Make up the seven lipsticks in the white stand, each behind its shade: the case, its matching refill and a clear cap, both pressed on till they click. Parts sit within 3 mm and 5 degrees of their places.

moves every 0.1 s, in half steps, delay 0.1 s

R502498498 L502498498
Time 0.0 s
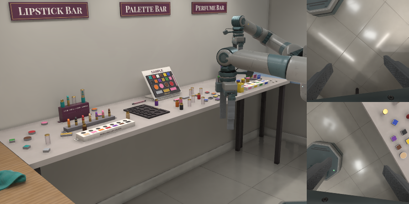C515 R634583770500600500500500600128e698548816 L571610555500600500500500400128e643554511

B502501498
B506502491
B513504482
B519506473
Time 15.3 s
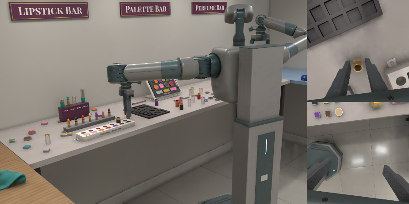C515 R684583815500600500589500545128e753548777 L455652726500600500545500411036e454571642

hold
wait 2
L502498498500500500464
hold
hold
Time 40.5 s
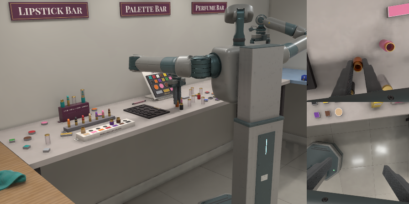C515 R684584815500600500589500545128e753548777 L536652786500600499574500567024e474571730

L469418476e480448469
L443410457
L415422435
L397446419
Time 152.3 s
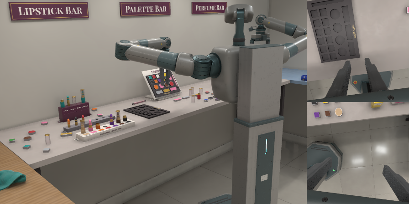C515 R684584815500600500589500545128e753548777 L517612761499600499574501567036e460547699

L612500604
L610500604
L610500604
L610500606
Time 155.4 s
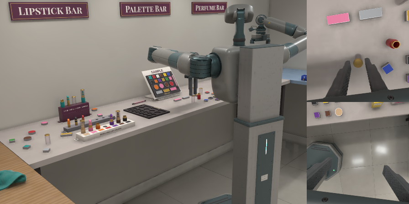C515 R684584815500600500589500545128e753547777 L566645810500600499574501567036e503562755

L500528496
hold
hold
hold
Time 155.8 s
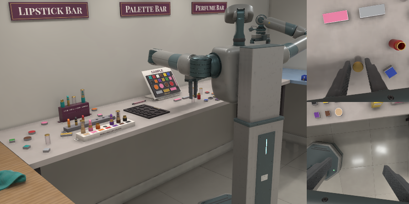C515 R684584815500600500589500545128e753547777 L567649810500600500574500567036e503566756

hold
L498498498502500500464
hold
hold
hold
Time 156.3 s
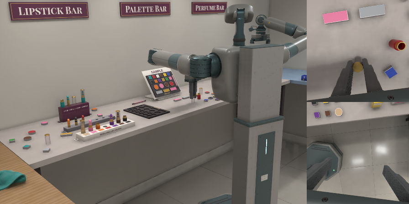C515 R684584815500600500589500545128e753547777 L567650810500600500575500567024e503566756

L498484498
L498456498
L493422493
L482390486
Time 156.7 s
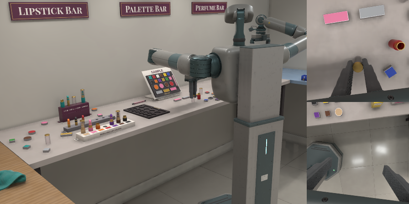C515 R684584815500600500589500545128e753547777 L566648810500600500574500567024e502565756

L461380475
L434384460
L410408445500500502500
L389438432502500502500e411458419
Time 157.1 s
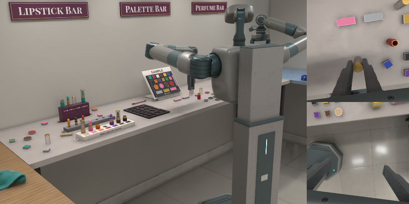C515 R684584815500600500589500545128e753547777 L562631807500600501574500567024e497555751

L378464423
L373482418
L371492416500500502500
L371496414
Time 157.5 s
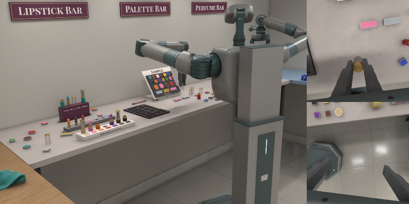C515 R684584815500600500589500545128e753548777 L544623796499600502574499567024e482549737

L374498412502500502500
L374500408e420506376
L376500407
L378500405500500502500
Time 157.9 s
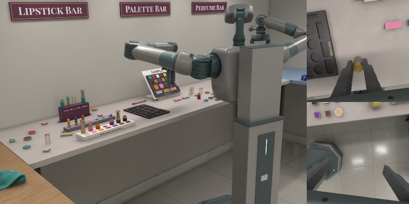C515 R684584815500600500589500545128e753548777 L524623783498600503574499567024e468551718

L381498403
L381498403502500502500
L381498401
L381498399502500502500e465520355
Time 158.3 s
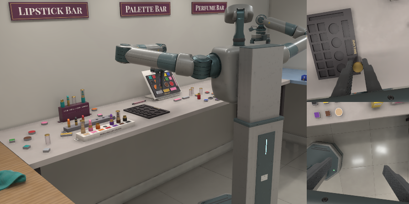C515 R684584815500600500589500545128e753548777 L505623768497600504574499567024e458553695

L385498398e473518354
L386500396e483518357
L388500394500500504500
L390500392
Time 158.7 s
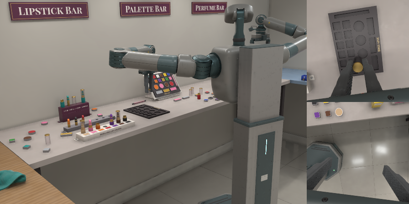C515 R684583815500600500589500545128e753548777 L486622752497600505575499567024e453556671

L392498390502500504500
L395498389
L395500387502500502500
L397500385
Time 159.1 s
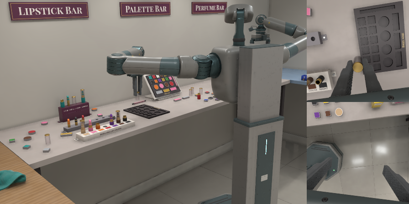C515 R684583815500600500589500545128e753548777 L469622735495600506575500567024e453561648

L399500383502500502500
L401498383
L403498382
L404498380502498502500
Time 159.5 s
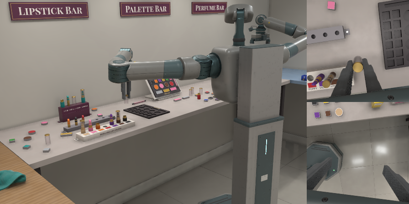C515 R684583815500600500589500545128e753548777 L453623717495600507575499566024e458567628

L406498380e545532409
L408500376e544536417
L410498376500500504500
L412500375
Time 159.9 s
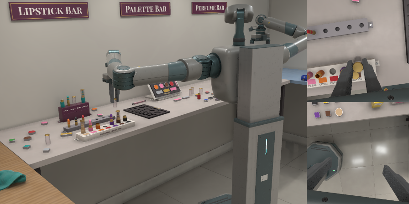C515 R684583815500600500589500545128e753548777 L438623698494600508574499567024e465572613

L415500373500500504500
L415500373
L418500375502500502500e536522452
L424502380502500502500e531524461
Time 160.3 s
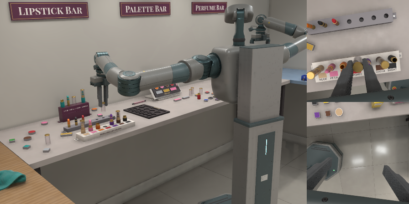C515 R684583815500600500589500545128e753547777 L424623678493599508574499567024e472576602

L436504394e526520469
L452510414
L467510442
L482506468
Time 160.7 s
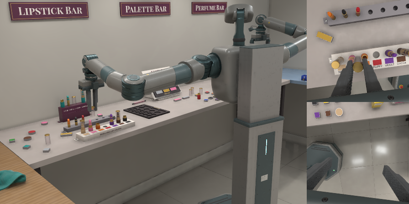C515 R683583814500600500589500545128e753547777 L413624661493599509575499567024e476579597

L494502485500500502500
hold
hold
hold
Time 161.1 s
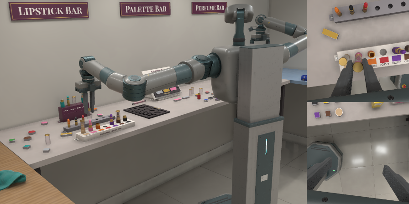C515 R683583815500600500589500545128e753547777 L411625657492599509575500567024e477579596

hold
hold
hold
L504498502
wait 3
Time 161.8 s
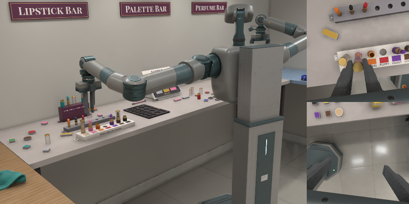C515 R684583815500600500589500545128e753547777 L411625657492599509574500567024e477579596

hold
L502518498
L502538498
L504548498
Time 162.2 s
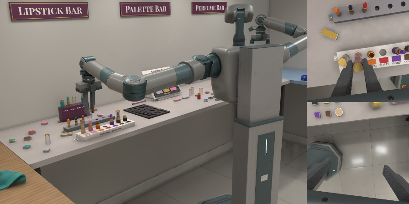C515 R684583815500600500589500545128e753547777 L411626657492599509575500567024e477579596

L504544497
L505532495
L507524495
L505516495
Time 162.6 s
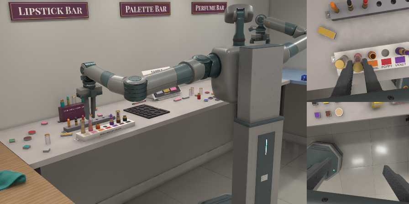C515 R683583815500600500589500545128e753547777 L412633657492599509574500567024e479580594

L502508498
L498504502
L495502505
L495500507
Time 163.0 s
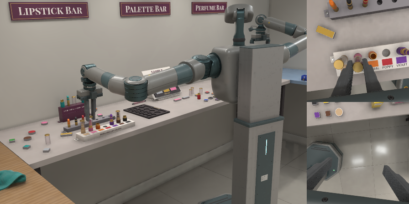C515 R684583814500600500589500545128e753547777 L412635657492599509574500567024e479580594

L497500506
L500500502498500500500
L500502500496500498500
L502506500491500493500e481494522
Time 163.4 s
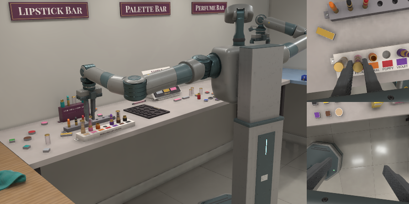C515 R683583815500600500589500545128e753547777 L411635658492599509574500567024e478579595

L502508500485500488500
L500510500485500488500
L500512500489500491500
hold
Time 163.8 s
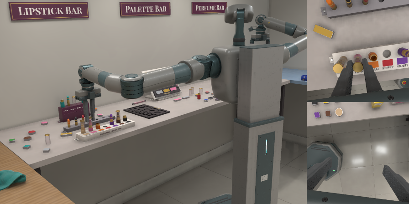C515 R683583815500600500589500545128e753547777 L411637658498600502574500567024e475578599

L502504498496500498500
hold
hold
hold
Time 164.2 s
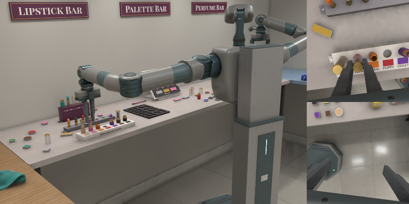C515 R684583814500600500589500545128e753547777 L411638658500600500575500567024e473577601

L500506498
L500514498
L500520498
L500526498
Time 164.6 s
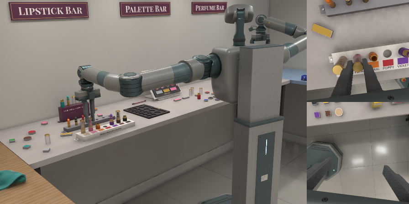C515 R684583815500600500589500545128e753547777 L411638658500600500574500567024e473577601

L500526498
hold
L500514498
L500502496
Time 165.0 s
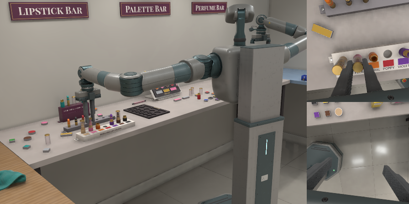C515 R684584815500600500589500545128e753547778 L411638658499600500575501567024e473577601

L500500496
hold
hold
L502500498
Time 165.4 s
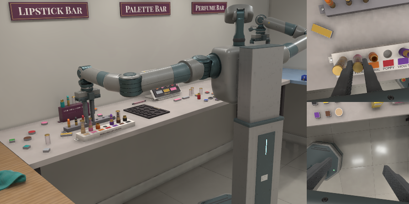C515 R684583815500600500589500545128e753547777 L411638658500600500575500567023e473577601

hold
hold
L502500498500500500512
hold
hold
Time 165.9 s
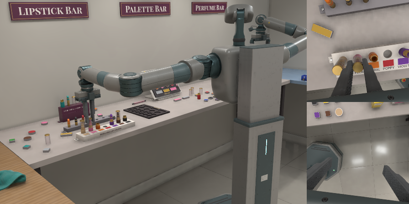C515 R684583815500600500589500545128e753547777 L411638658500600500574500567029e473577601

hold
L502494498
L502476498
L502452500e495504507
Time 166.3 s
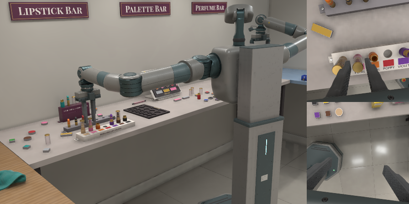C515 R683583815500600500589500545128e753547777 L411638658500600500574500567035e473577601

L503422504
L511404511
L531410530
L549430548
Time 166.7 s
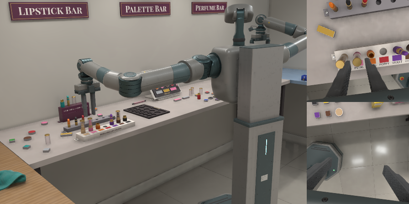C515 R683583814500600500589500545128e753547777 L411627659500600500574500567035e472577602

L561464562
L563496564
L548522550e495502507
L532534532e498504504
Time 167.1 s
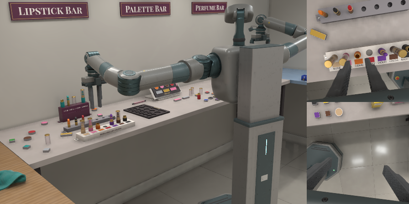C515 R684583815500600500589500545128e753547777 L420622669499600500574501567035e471575603

L516528514e500504500
Le500502500
hold
hold
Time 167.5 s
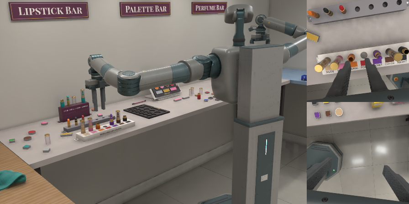C515 R683583815500600500589500545128e753548777 L423626672500600500574501567035e471575604

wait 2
B501504506
L502498498 B503512517
B505521530
B506529541
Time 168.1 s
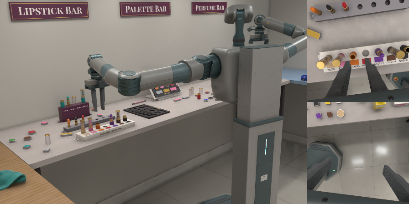C515 R680584816500600500588500547128e749548780 L422625667499600500573501568035e470576600

B508536551
B509542560
B509547568
B509550573
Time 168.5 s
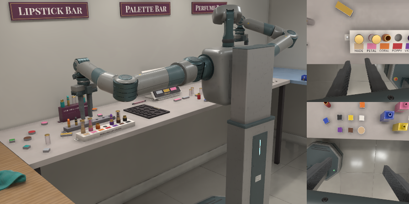C515 R643583819500600500580500560128e717547794 L410626633500600499562501578035e469576574

B510552576
B510553577
B510553577
B510551574
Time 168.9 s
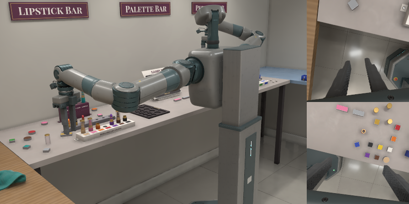C515 R588583813500600500565500576128e667548805 L403626580500600500543500590035e474576536

B509547569
B508542561
B507536553
B506529543
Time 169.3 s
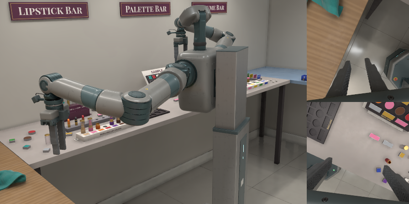C515 R540583796501600500548500588128e619548805 L408627530500600500523500597035e487576502

L503496504500500500500 B505521532
B504513519
hold
hold
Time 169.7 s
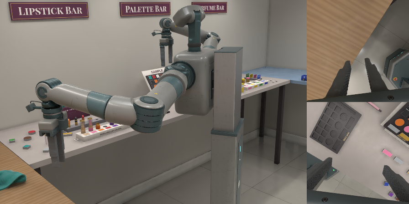C515 R519583784501600500539499592128e596548802 L414627506500600500513500599035e495576486

hold
hold
L500500496
hold
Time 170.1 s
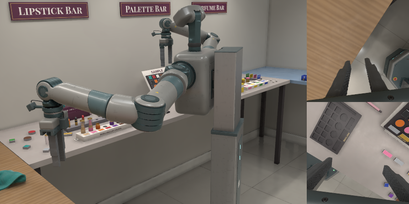C515 R520584785500600500539500592128e596548802 L414626507500600500513500599035e495576487

hold
hold
R503502504500502500460
R508508515500508500460
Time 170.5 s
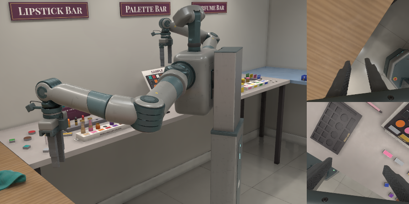C515 R519583785500600500538500592128e596548802 L414626507500600500513500599035e495576486

R513518530500518500460e507534505
R518532551500530500460e511558507
R524542565500540500460e519570506
R531548574500546500481e526574503
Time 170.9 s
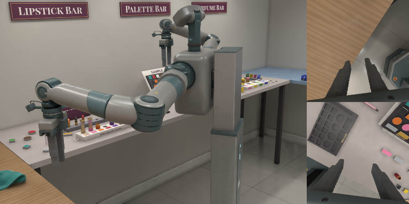C515 R520586789500600500546500589055e597552802 L414626507500600500513500599035e495576486

R534548573500548500500e528568501
R530538556500538500500
R522524537502526500500
R514514522502514500500
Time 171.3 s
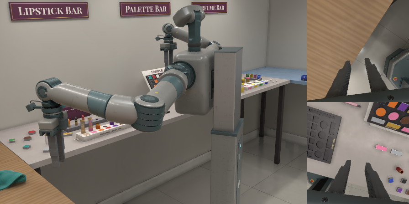C515 R524593800500600499566501575036e601563803 L414626507500600500513500599035e495576486

R510508513502510500500
R509508511500508500500
R507508511500506500500
R507508511500506500500
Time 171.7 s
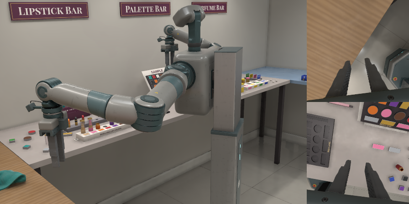C515 R526595803500600500571500570036e602565802 L414626507500600500513500599035e495576486

R509508511500508500500
R509506511500508500500
R511506511500508500500
R509506511500508500500
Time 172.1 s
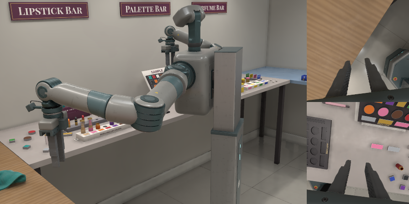C515 R527597805500600500574500567036e603567802 L414626507500600500513500599035e495576486

R509506511502508500500
R511506511502508500500
R519516524500518500500
R533530540500530500500
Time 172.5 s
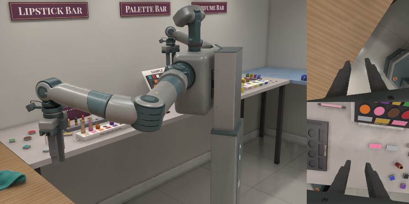C515 R528598806500600500577500564036e604568802 L414626507500600500513500599035e495576486

R546542556500540500500
R555548561500546500500e551518478 Le498500498
R559550559500550500500
R566554558500552500500
